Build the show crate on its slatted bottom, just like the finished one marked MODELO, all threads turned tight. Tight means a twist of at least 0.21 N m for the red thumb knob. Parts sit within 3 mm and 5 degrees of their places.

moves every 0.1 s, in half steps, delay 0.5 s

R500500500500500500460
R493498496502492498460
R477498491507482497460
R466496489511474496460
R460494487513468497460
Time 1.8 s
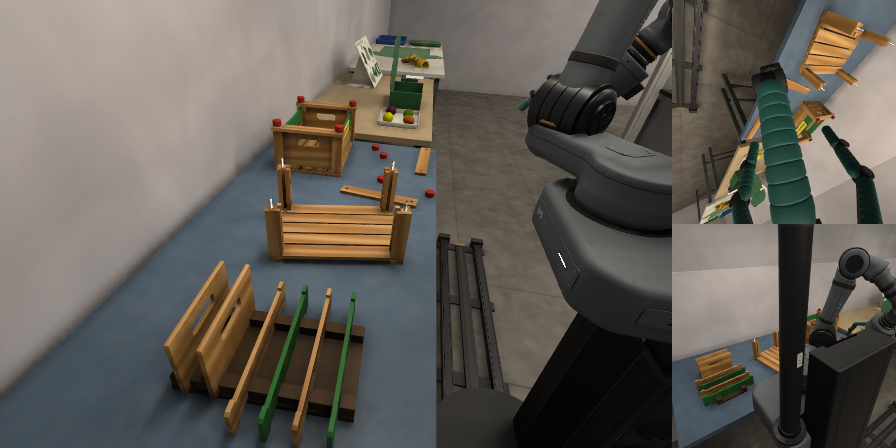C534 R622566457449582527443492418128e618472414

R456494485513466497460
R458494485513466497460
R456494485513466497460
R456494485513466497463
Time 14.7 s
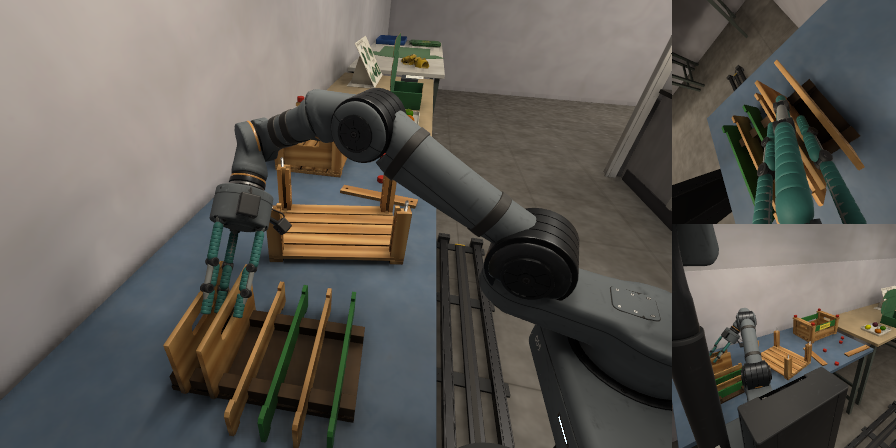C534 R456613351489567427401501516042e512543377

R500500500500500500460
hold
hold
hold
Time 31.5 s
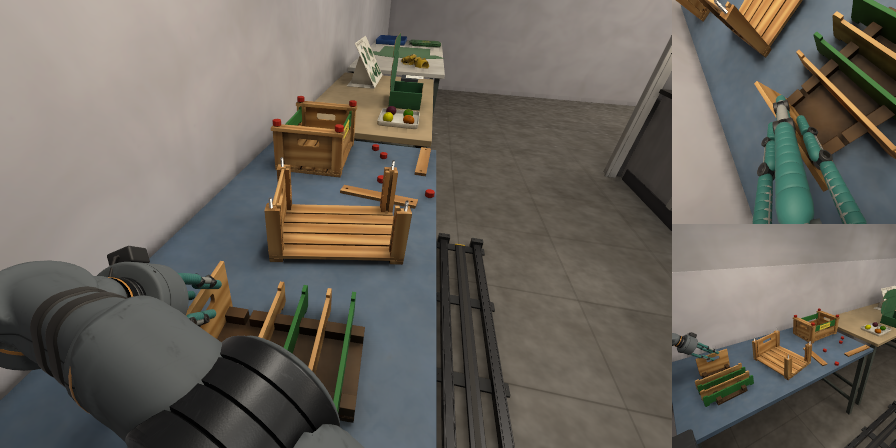C534 R447612357513569572598500482042e488552274

R500500500500500500460
hold
hold
hold
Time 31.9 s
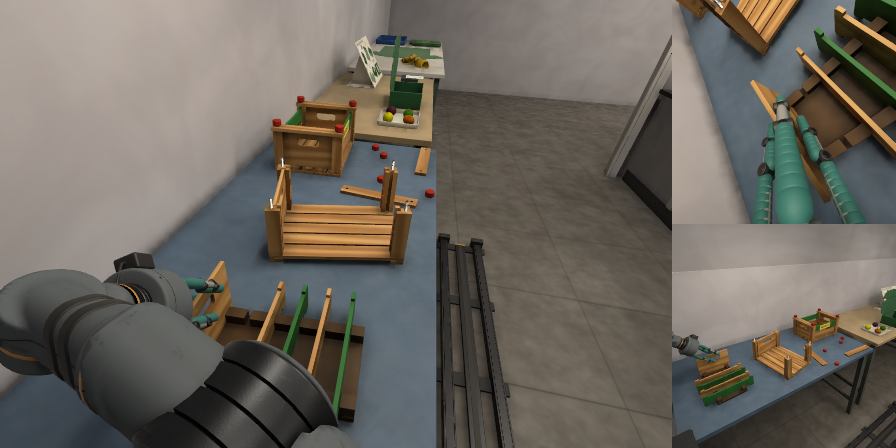C534 R448615358513569572598500482042e488554275

hold
hold
hold
hold
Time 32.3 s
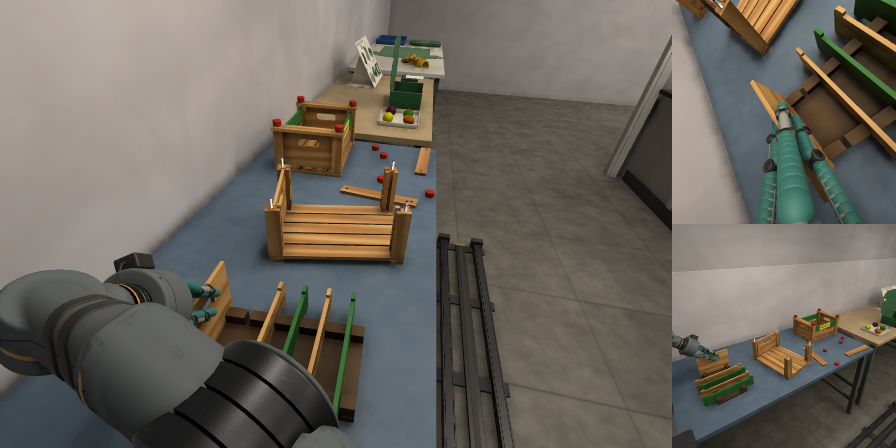C534 R448615358513569572598500482015e488554275

hold
hold
R502470500
R505440503
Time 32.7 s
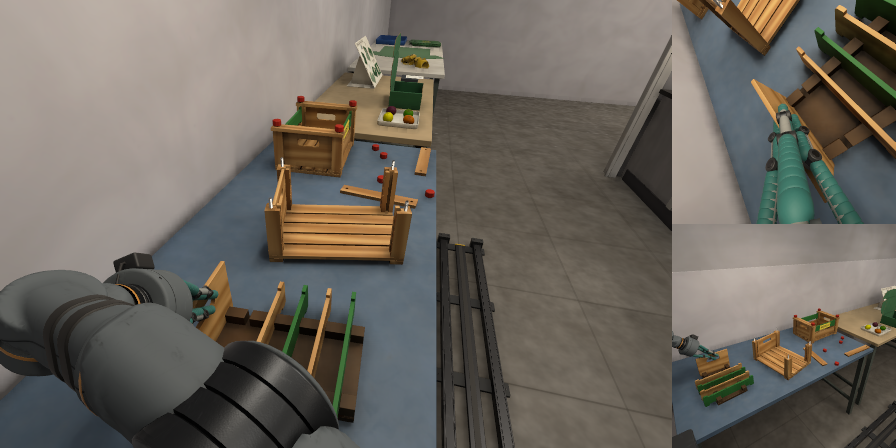C534 R447615358512568572599500483014e488554275

R528430524498498500500
R552438552500496500500
R566448565
R569458568500496500500
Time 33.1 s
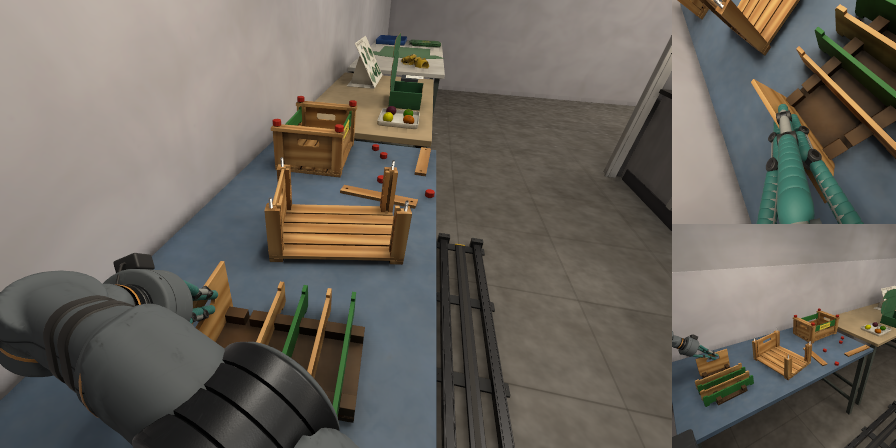C534 R447614358512568572599500483014e488552275

R570464572
R570466572502496498500
R572468573
R573468571500496500500
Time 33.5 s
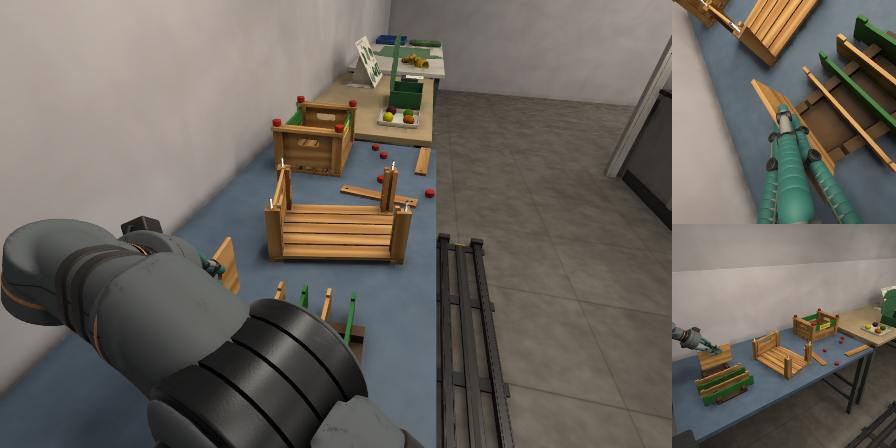C534 R455600365511569572599500485013e495543279

R573466571500496500500
R573468571500496500500
R572470573500496500500
R572468573502496500500
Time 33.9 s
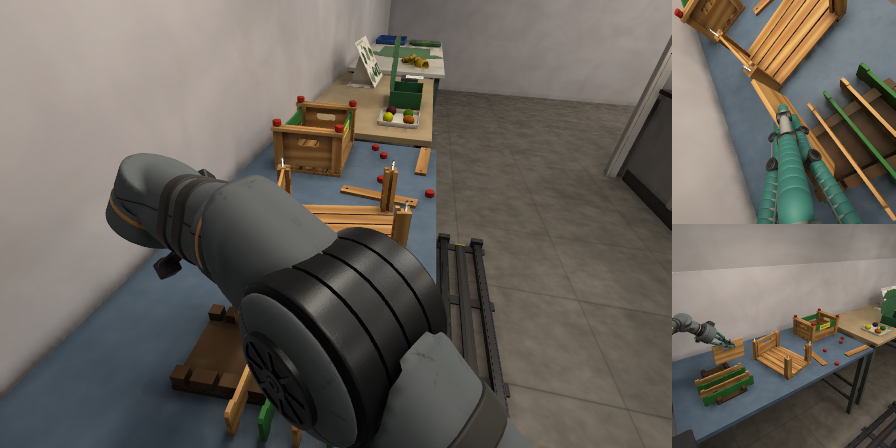C534 R470592381510568573599499487013e505536286

R570468572502494500500
R571468570e541492548
R573468571500496500500e542496550
R572468573502494500500e544498554
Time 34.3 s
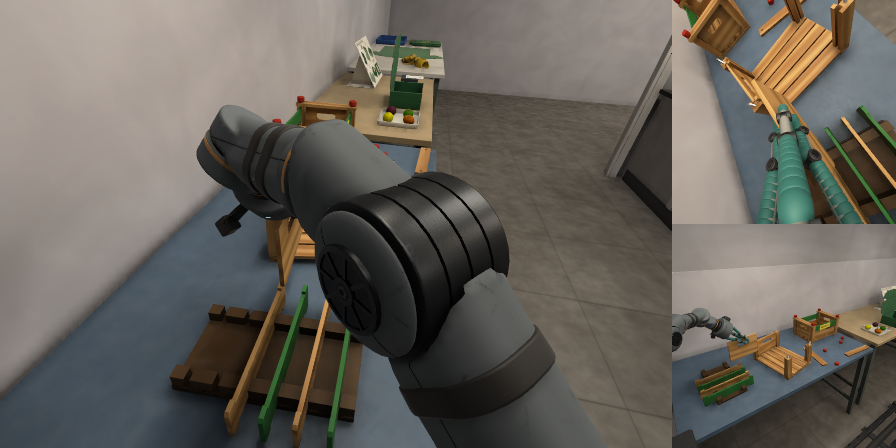C534 R484586395508569572599499490013e512533293

R572468573
R572468573502496502500
R572470573500494500500
R572470573
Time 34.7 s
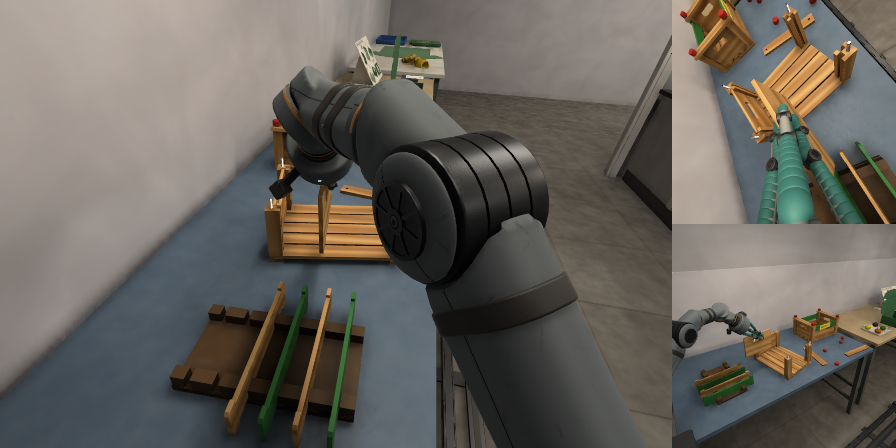C534 R502579412506568573600499493013e524530307

R572470573502496502500
R573474571502494502500
R571478570
R562486564502496500500
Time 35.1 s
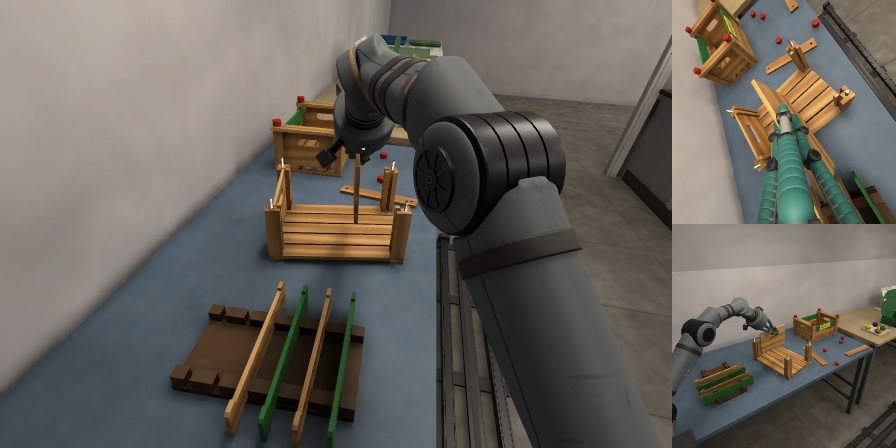C534 R516573427503568573600499496013e531530317

R545500546
R527510528
R508516512502498500500
R501520504
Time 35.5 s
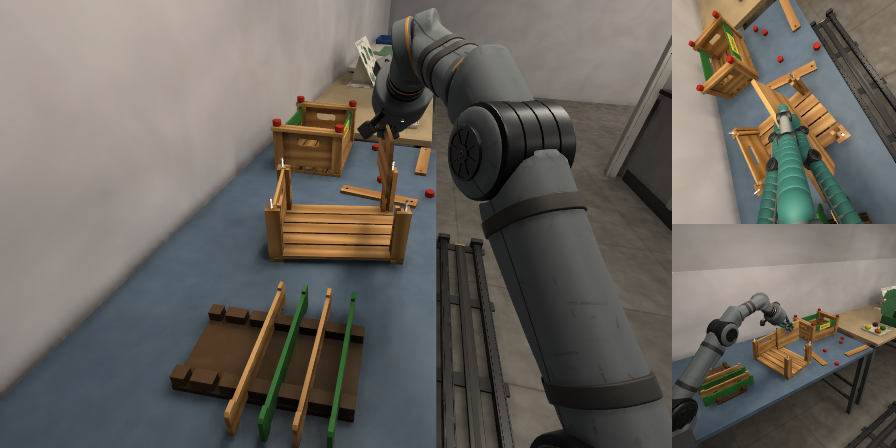C534 R532567443501569573600499499013e543532333

R500514500
hold
hold
hold
